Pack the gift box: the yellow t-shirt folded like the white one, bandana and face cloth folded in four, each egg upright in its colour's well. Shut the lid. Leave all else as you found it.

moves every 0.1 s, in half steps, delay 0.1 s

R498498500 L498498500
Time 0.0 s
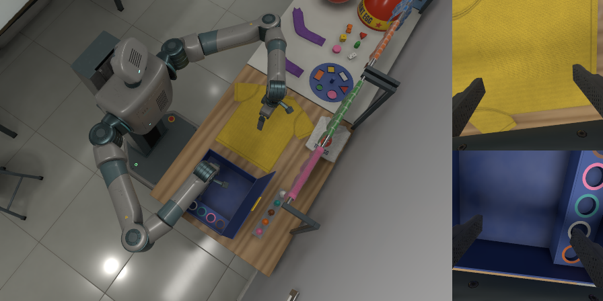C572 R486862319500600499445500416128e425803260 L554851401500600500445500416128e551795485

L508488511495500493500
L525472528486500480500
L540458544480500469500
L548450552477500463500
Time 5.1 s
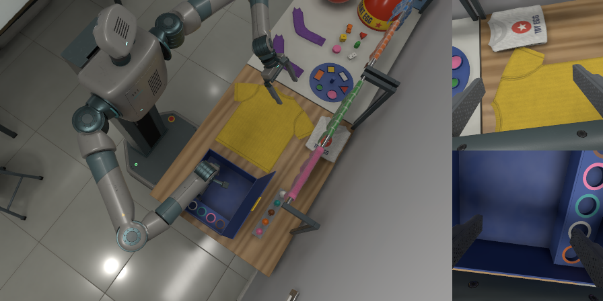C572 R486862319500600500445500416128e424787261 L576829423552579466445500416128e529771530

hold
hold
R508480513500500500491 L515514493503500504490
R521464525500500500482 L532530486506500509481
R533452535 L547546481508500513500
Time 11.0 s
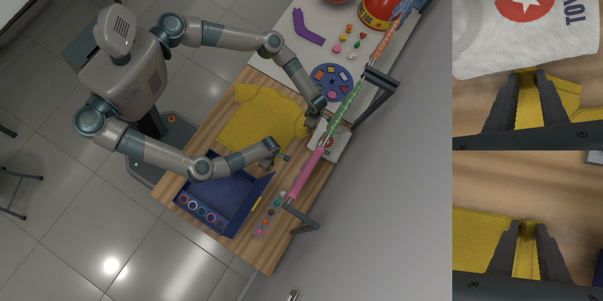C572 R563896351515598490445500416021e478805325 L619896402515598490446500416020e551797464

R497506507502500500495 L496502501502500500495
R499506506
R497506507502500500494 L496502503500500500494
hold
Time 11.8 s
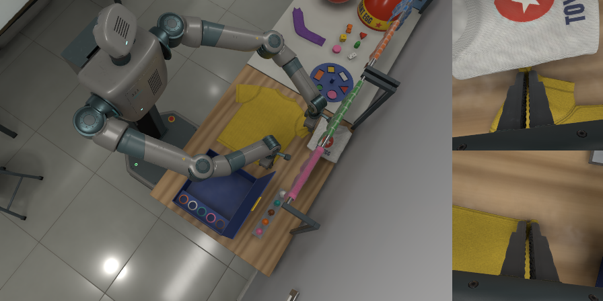C572 R564896353514598490445500416006e479805327 L619896402515598490446500416005e551797464

R499506506
L496502503
hold
hold
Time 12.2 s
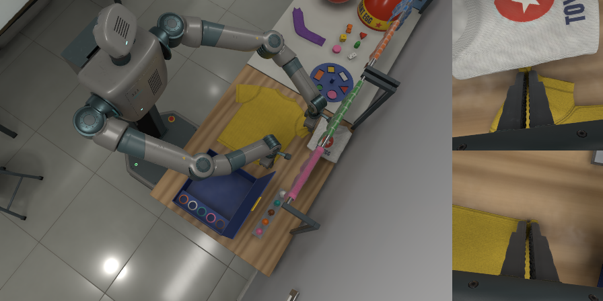C572 R564896353514598490445500416006e479805328 L619896402515598490446500416005e551797464

R494504501502500498500 L491500506
R494502501 L486498511502502500500
R492498501 L480494514
R492494503500500498495 L476488514500502498500
R491490504 L474482515
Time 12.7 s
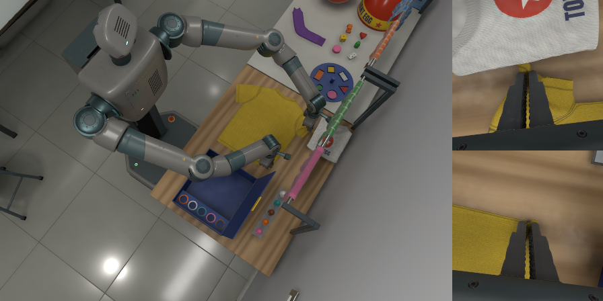C572 R564896354515598491445501416006e479805326 L617896404515598491445500416005e551797467

R491486504497500496500 L474474515497500496500
R489480504497500494500 L472462515497500494500e500474545
R487478504494500491500 L470454515495500493500e497468553
R485474505494502489500 L469446518494500491500
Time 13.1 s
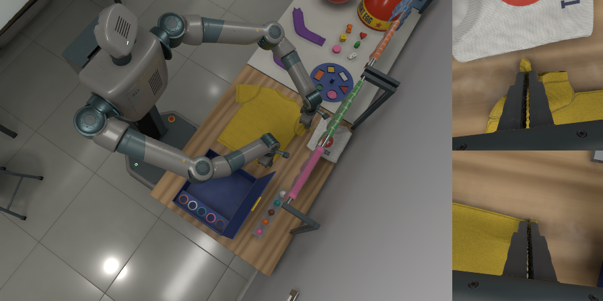C572 R563895354516598490446500416003e478804324 L614894406516598490445500417005e551794475

R481474507494500489500 L465444520492500489500
R481476507492500489500 L463442521492500489500
R479478508492500489500 L461444523492500487500
R479478510492500487500 L458446524492500487500
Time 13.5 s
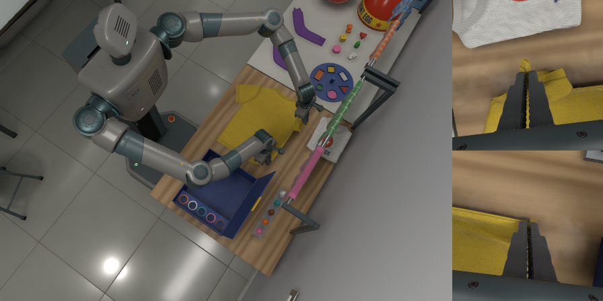C572 R561891355523596486445501416003e477802319 L609885409522597486445501417005e550788487

R477478510491500485500 L456448526489500486500
R477482510489500484500 L454454529489500486500
R476484512489500484500 L452464529489500486500
R476488512489500486500 L450474529491500485500
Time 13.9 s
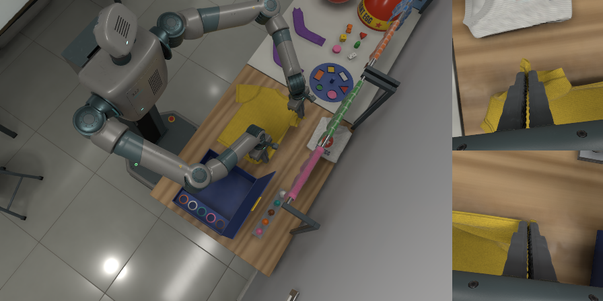C572 R557887357531593480446501416003e476800315 L601875414531593480445500416005e546784501

R476490512489500486500 L450480529491500485500
R478492512489502486500 L450486529489500486500
R478494512489502486500 L451490531489500486500
R476496512491500485500 L449494532489502486500
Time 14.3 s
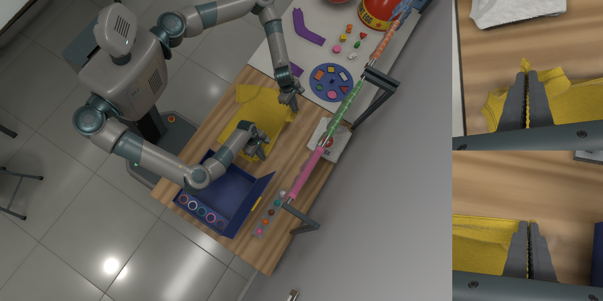C572 R553885360540588475446500416003e475800314 L593871419539589475445501416005e540783512

R476498512491500485500 L449500532491500485500
R475502510491500485500 L448510530491500485500
R478504512491500485500 L450520529491500485500e472506536
R478508512490500488500 L452526529492500487500
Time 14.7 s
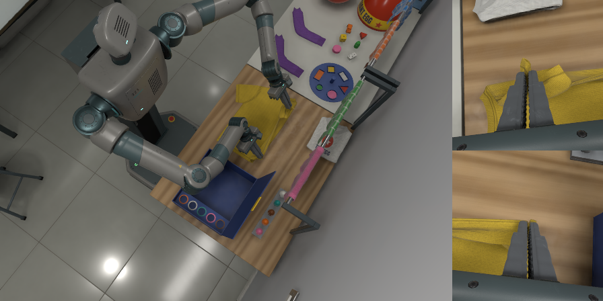C572 R550885362547583470446501416003e475801314 L585872425547583470445500416005e534784522

R480508512492500487500 L456528526492500487500
R479508510492500487500 L458532524492500489500
R481510509492500487500 L461534523494502489500
R483510509492500489500 L463536521494502489500
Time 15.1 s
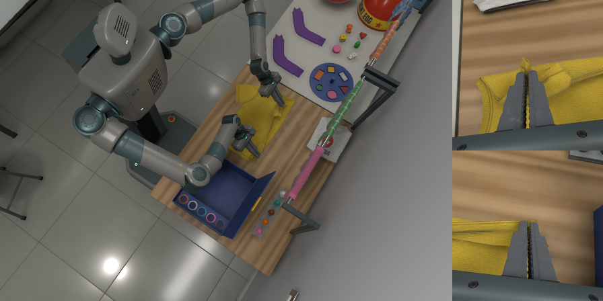C572 R547886364553578466446500416003e474804316 L579876429552578466445500416005e529786527

R485512509494502491500 L467536518494500489500
R487510506495502493500 L471536517494500491500
R487510506497500492500 L474534515495500493500
R487510504497500494500 L478532514497500494500
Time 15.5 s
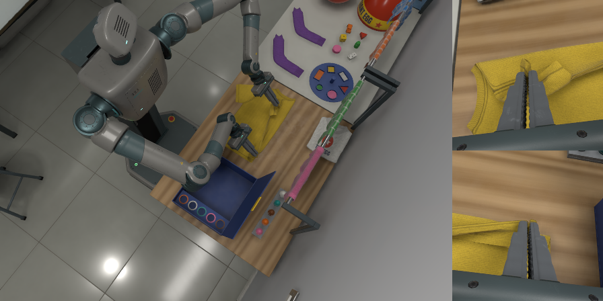C572 R544889366558573463445501416003e474807318 L572883433557573463445500416005e526789530

R487508504497500494500 L480530512497500496500
R489508504 L481528509499500496500
R491508506497500496500 L485524507
R492504503 L489516504500500498500
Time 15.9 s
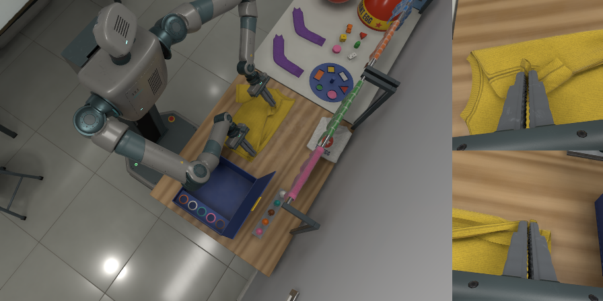C572 R543891367560570462446501416003e474810320 L569889435559570461445500416005e525792531

hold
hold
hold
hold
hold
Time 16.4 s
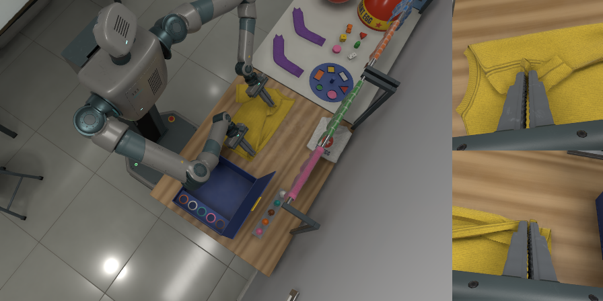C572 R542891367561569461446501416003e474810320 L568891436560570461445500416005e524793530

hold
R496496499
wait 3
R499492496501500504500 L505482495500500502500
R503486495503500508500 L514468489503498506500
R507480493506502511500 L523454484506498509500
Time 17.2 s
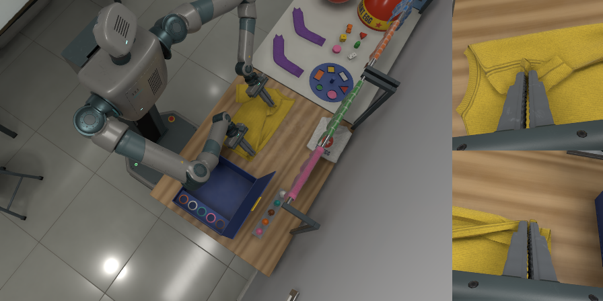C572 R542891367560570461446501416003e474810320 L568891436560570461445500416005e524793530

R511478492506500513500 L525452479506500511500
R513480492508500513500 L529452479508500511500
R512480490508500513500e499484484 L532452476508500513500
R514480489508500513500 L538450473509500515500
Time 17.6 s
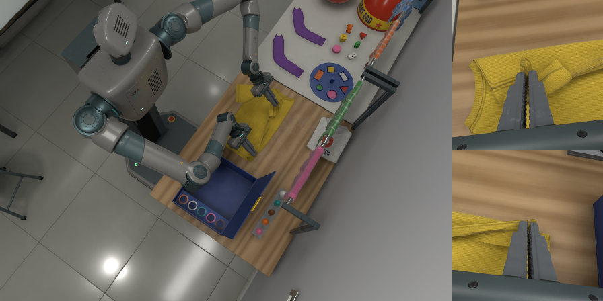C572 R543888366556574463445500416003e475806318 L572884433556574463445500416005e526789530

R516482487511500514500 L541450470509500515500e533472468
R516484487511500514500 L545456468511500514500
R516488487511500516500 L547464467511500516500
R518488487511500516500 L549470467511500516500
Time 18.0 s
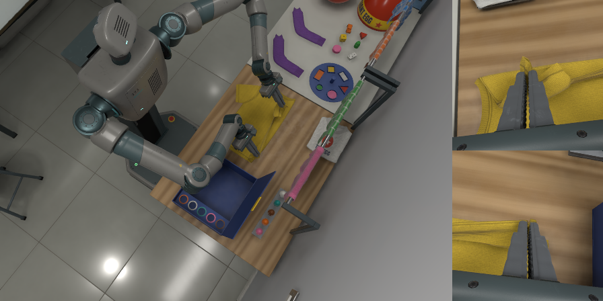C572 R547885364548582468445500416003e475803315 L580876428549581468445500416005e531785525

R520490486511500516500 L551476465511500516500
R522492484511500516500 L551482465511500516500
R520496484513500518500 L553490464511500518500
R522498484513500518500 L554498462511500518500
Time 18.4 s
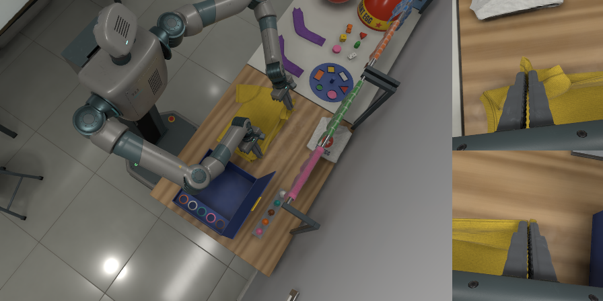C572 R550884362541587473445500416003e475800314 L588872423542587473445500416005e538783516

R522500484513500518500 L558506461513500518500
R522504486513500518500 L558514459513500518500
R522506484511500518500 L556522462513498518500
R520510486511500518500 L554528462513498518500e538512394
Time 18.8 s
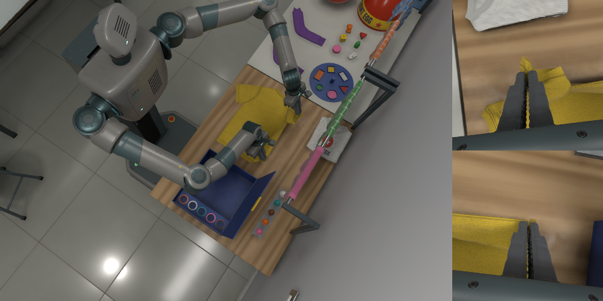C572 R555884359530594481445500416003e476799314 L599873415530593480445500416005e545782503

R518512487511500518500 L553530464511500518500e534514392
R518514487511500516500 L549532467511500516500e528518393
R516516487511500514500 L545534470510500512500e522526395
R514516489508500511500 L540534473508500509500e515530404
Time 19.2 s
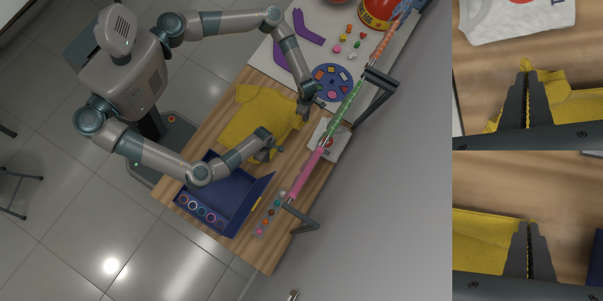C572 R558886357520597486445499416003e477799318 L608878410520597486445500416005e551785485

R512516490505500507500 L535532478507500507500
R510516490503500504500 L529530481
R510516490503500504500 L523528484503500504500
R509514492503500504500 L514524489503500504500
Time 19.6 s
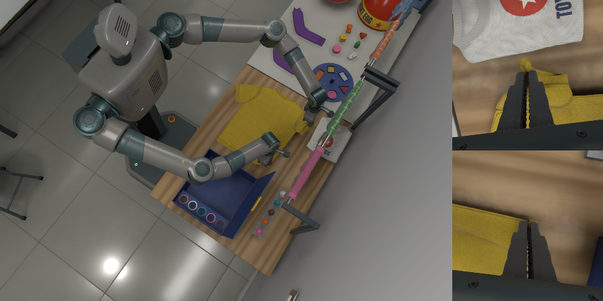C572 R561890354513599491445500416003e478801323 L616885405513599491445500416005e553789471

R505514493503500504500 L505522495
R503512495503500504500 L492520503504500501500
R502510498503500504500 L483518509504498501500
R502508498503500504500 L478514512503500504500
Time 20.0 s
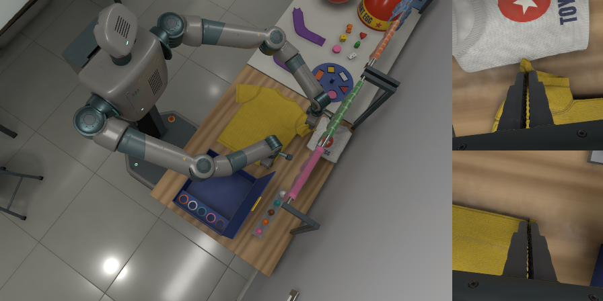C572 R563893353511599493445500416003e479803327 L618889403511599493445500416005e553792465

R500506498 L476514514503500504500
R500506498502500502500 L476514514
R498506498502500502500 L476516512502500502500
R498506498 L476516512
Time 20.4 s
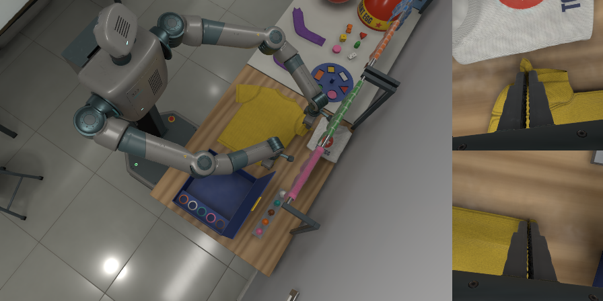C572 R564895353509599494445500416003e480804330 L614892406509599494445500416005e552793467

R496504499500500502511 L478514512501500504508
R493502495500500502500 L483508509
R491500494500500502514 L491502504500500502514
R490498492
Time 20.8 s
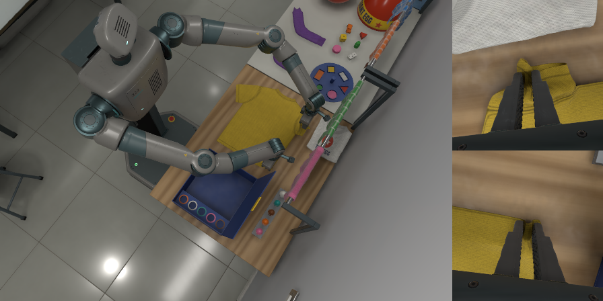C572 R564896353507600495445500416014e480804332 L611895408507600495445500416013e552795469

R490498490500500500514 L496498499500500500513
R490498490
R490494490500500500490 L498494500500500500493
R493476493500500500490 L498474500
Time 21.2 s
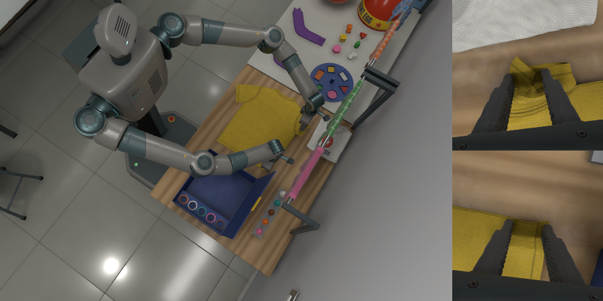C572 R563896351507600495445500416042e480804330 L611896408507600495445500416040e552795469

R495454497500500500490 L498454500e507474503
R496436501 L498438498
R496434499500502500500 L496436501500502500497
R496452499502516500500 L496452499502516500500
